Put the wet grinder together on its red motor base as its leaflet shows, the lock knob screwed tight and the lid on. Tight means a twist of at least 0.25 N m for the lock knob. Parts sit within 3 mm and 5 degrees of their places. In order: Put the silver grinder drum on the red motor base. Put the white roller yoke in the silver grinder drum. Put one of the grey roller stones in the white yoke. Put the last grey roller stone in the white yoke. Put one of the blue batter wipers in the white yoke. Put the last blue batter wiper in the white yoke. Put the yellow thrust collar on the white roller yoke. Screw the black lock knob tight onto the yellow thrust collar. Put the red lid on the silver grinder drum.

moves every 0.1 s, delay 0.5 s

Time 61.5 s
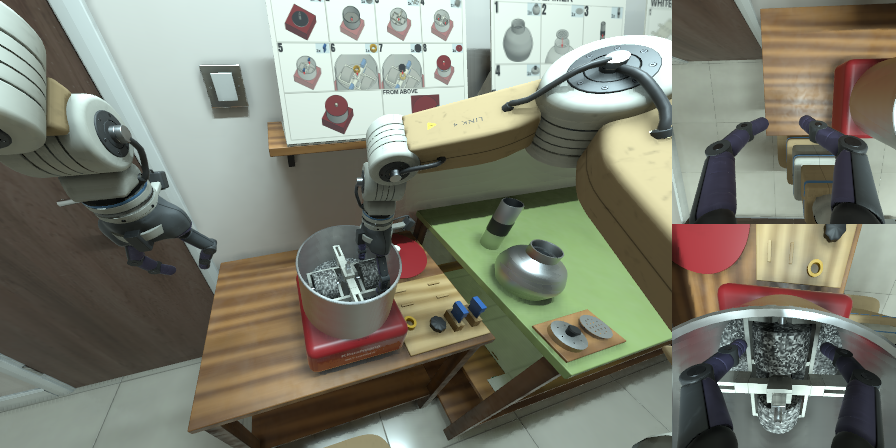C538 R521600337501600501529501404084t500449646i500550647e565509312 L437571314492597523596502527035t500526646i500474647e409487256 E486538

R543472492499467500500t500511500i500488500
R552490490499465500500t500512500i500495500
R555506490499466499500t500505500i500495500
R555515491499466499500t500505500
R551524493499468499500t500503499i500493498
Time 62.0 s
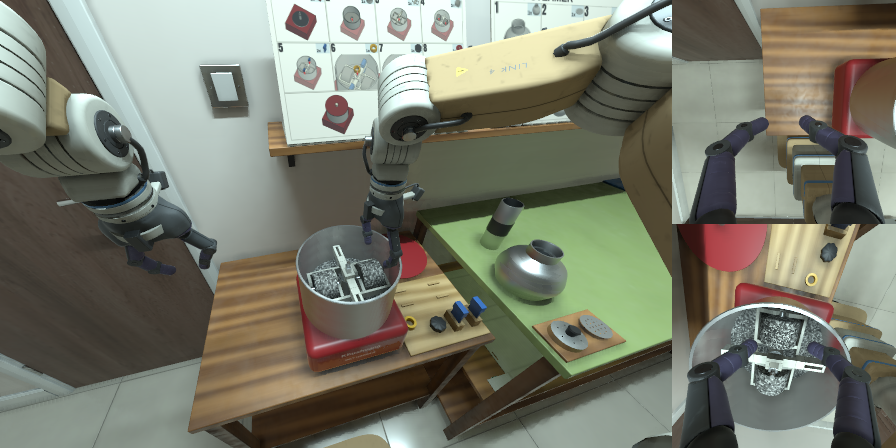C538 R526580336501600502551501414052t500463646i500532647e571497305 L437571314492597523596502527035t500526646i500474647e409487256 E486538

R547531495499469499500t500512496i500482494e538522499
R543537496500471499500t500504499i500495499e535531503
R541541497500472500500t500499501i500505502e533534502
R539542497500474500500e530535500
R537542497500474500500e528536498
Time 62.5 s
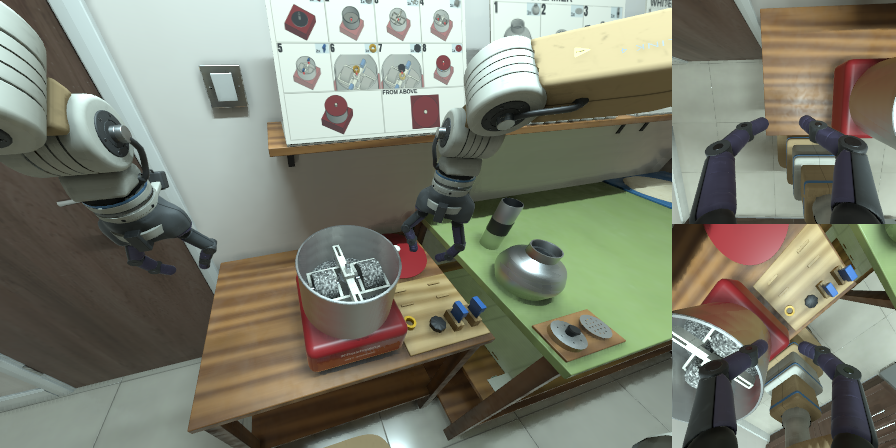C538 R553583332500600501590500457032t500475646i500523646e594497299 L437570314492597523596502527035t500526646i500474647e409487256 E486538

R535541497501476499500e525537497
R530539497501479499500e520535497
R519533498501487500500e512528499
R507524499e503520503
R500513499
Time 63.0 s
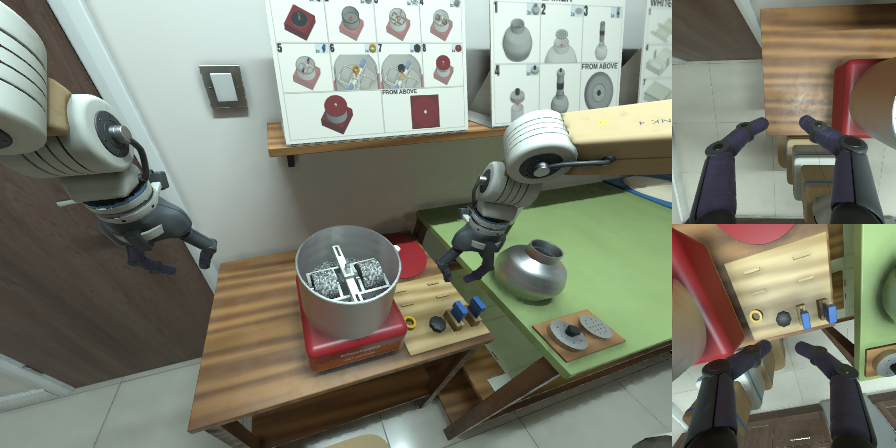C538 R574605331500600499600500505029t500477646i500522646e611514298 L437571314492597523596502527035t500526646i500474647e409487256 E486538

hold
hold
hold
hold
hold
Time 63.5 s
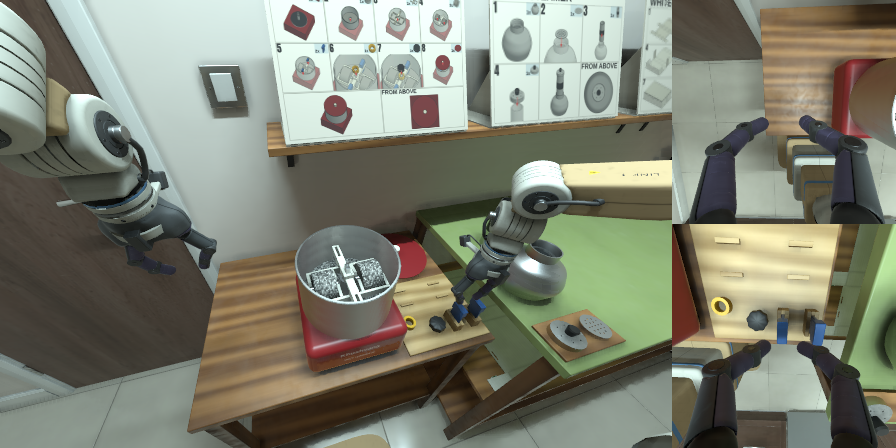C538 R582621331500600500597500524030t500477646i500523647e617527298 L437571314492597523596502527035t500526646i500474647e408487256 E486538

R498498499
hold
R498498499
hold
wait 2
R500504499
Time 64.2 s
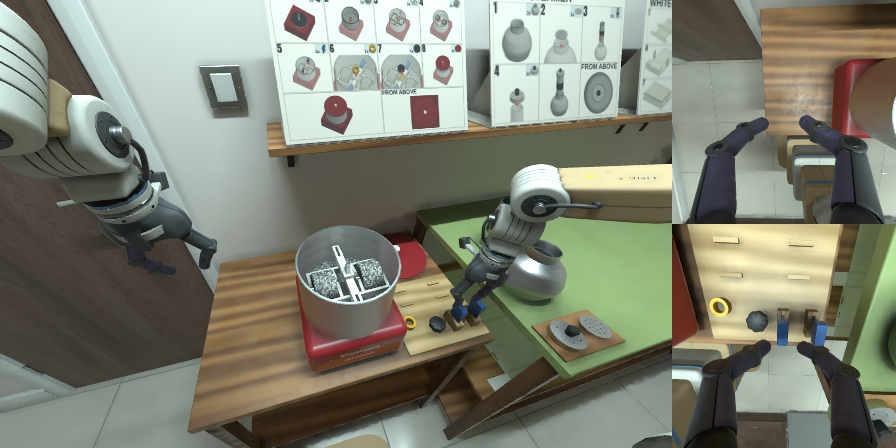C538 R582621331500600500597500524030t500477646i500523647e617527298 L437571314492597523596502527035t500526646i500474647e408487256 E486538

R500511499500499499500
R499516499e497514506
R499517500
R500516499500500500500
R499512499
R499506499
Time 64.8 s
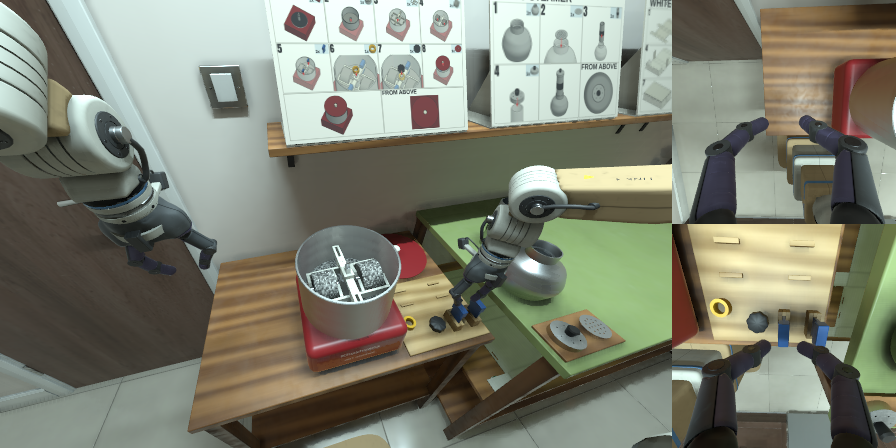C538 R582623331500600500597500525030t500477646i500523647e617528299 L437571314492597523596502527035t500526646i500474647e408487256 E486538

hold
hold
hold
Rt500504500i500495500
hold
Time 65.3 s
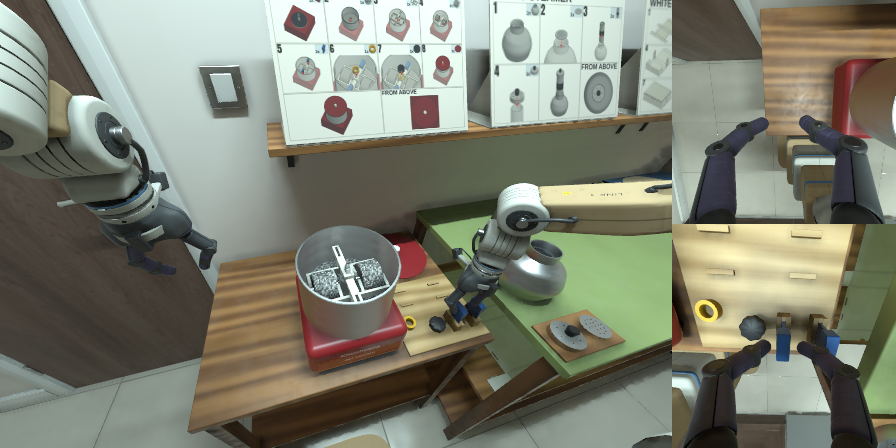C538 R582631331501600500597499525030t500477646i500523647e616533301 L437571314492597523596502527035t500526646i500474647e408487256 E486538

Rt500504500i500495500
Rt500504500i500495500
Rt500504500i500495500
Rt500504500i500495500
Rt500504500i500495500
Rt500499500i500499499
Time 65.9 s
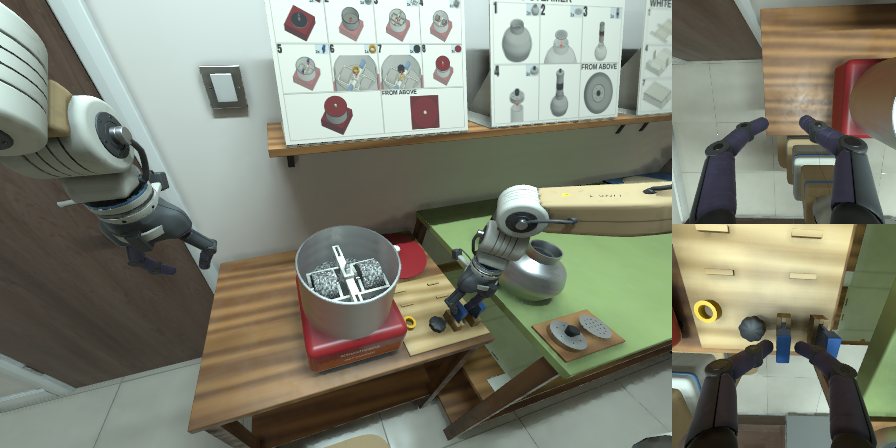C538 R582631331501600500597500525021t500480646i500519647e616533301 L437571314492597523596502527035t500526646i500474647e408487256 E486538

Rt500504499i500492497
Rt500509496i500485493
Rt500513495i500481492
Ri500483492
Rt500513495i500482492
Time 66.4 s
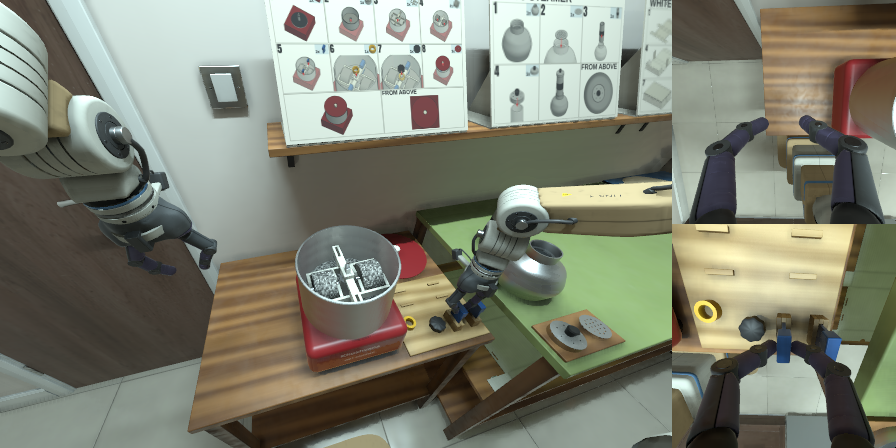C538 R582631331501600500597500525013t500484646i500514647e616533300 L437571314492597523596502527035t500526646i500474647e408487256 E486538

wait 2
R499489499
R499479499
R498469499
R495463498
R486457499499499499500
R477454500498499499500e483471507
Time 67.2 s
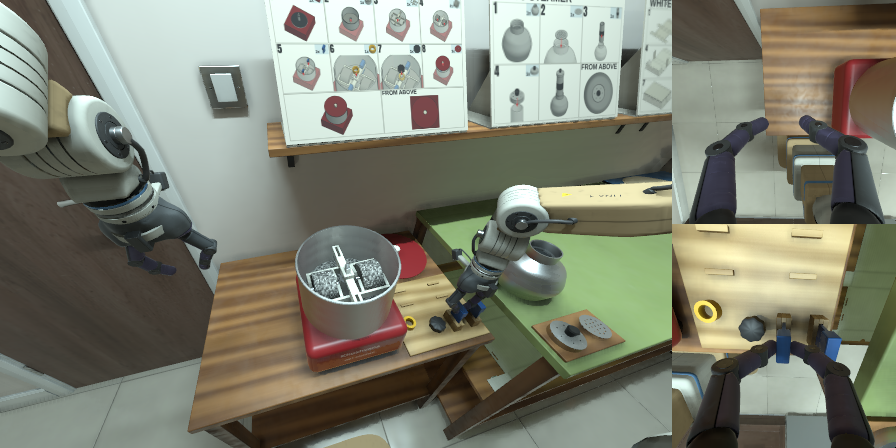C538 R582630331501600500597500525010t500485646i500512646e616533300 L437571314492597523596502527035t500526646i500474647e408487256 E486538

R471451500e475463508
R471451500498500499500e473460505
R471450500498500499500e470459502
R471450500498500500500e469462500
R470451499498499500500e467462497
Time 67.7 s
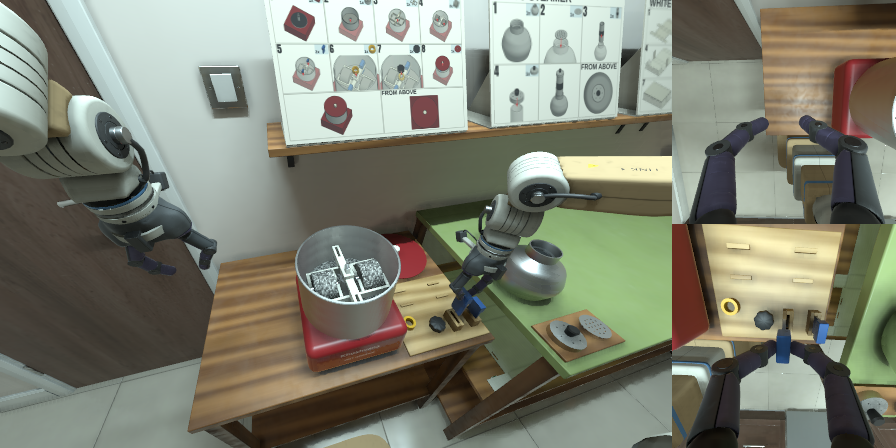C538 R577611332501600500597500526010t500485646i500512646e614523300 L437571314492597523596502527035t500526646i500474647e408487256 E486538

R470452499498499499500e465464496
R467454498498499499500e461465494
R462457495497500500500e458470494
R458465491497500500500e457476493
R454473487498499499500e457481494
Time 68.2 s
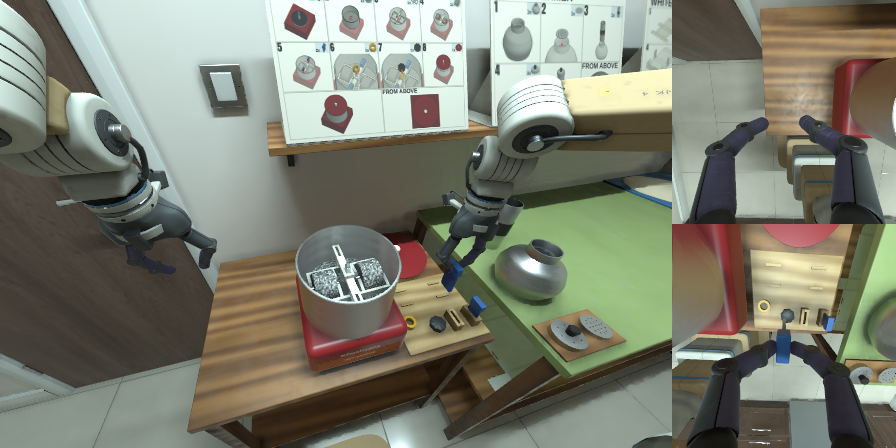C538 R562586332501600497596499526010t500485646i500512646e601503299 L437570314492597523596502527035t500526646i500474647e409487256 E486538

R450482483498499499500e457487497
R449490481498499500500
R449497480497499500500
R449501479497499500500
R456512481
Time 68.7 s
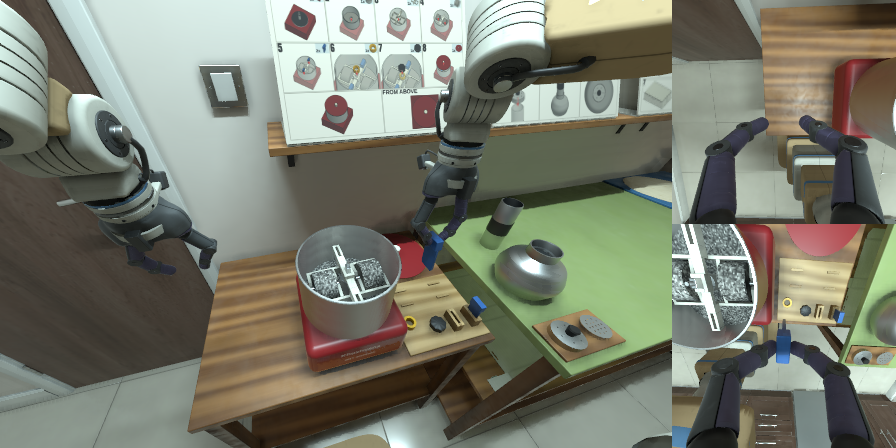C538 R543566329503600493596499527010t500485646i500512646e581488295 L437570314492597523596502527035t500526646i500474647e409487256 E486538

R464521484498500500500i500483493
R480524491
R494521496
R501517499
R502512499
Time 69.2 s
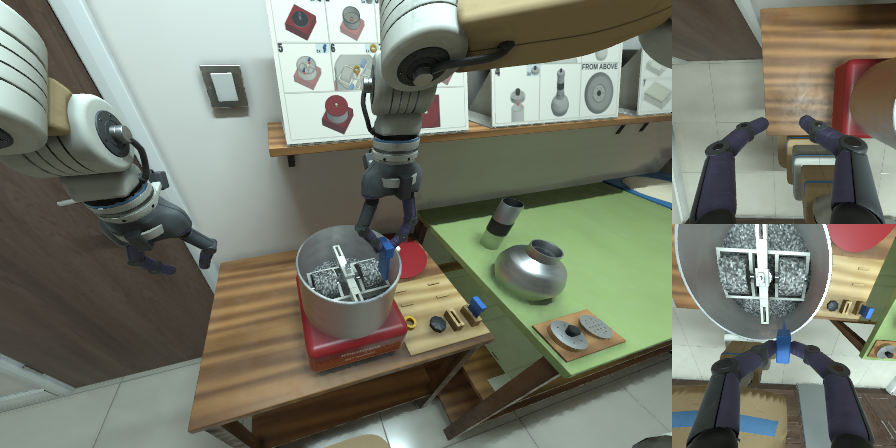C538 R517566319505599489596498529010t500485646i500512646e562488296 L437571314492597523596502527035t500526646i500474647e409487256 E486538

R501508499
R500505499
R501503499
R501502499
hold
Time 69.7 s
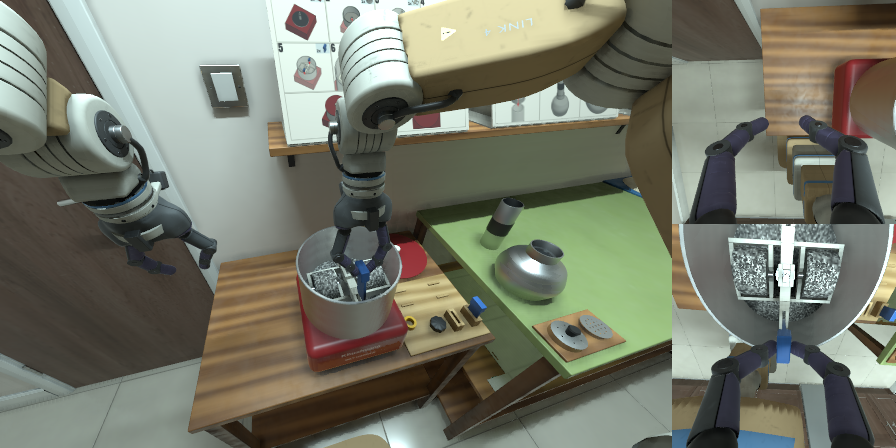C538 R512577317505599488596499529010t500486646i500513646e558493301 L437571314492597523596502527035t500526646i500474647e409487256 E486538

hold
hold
hold
hold
R502500498
